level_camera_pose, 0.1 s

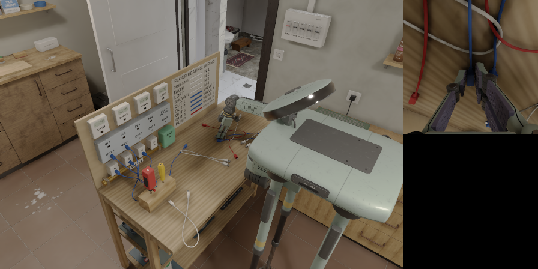R 126 1094 1404, -25 97 -4, 15 0 -99, 14. Base. Camera 1919, 1 62 79, 100 -1 0
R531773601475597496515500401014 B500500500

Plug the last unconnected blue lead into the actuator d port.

R531773601475597496515500401000
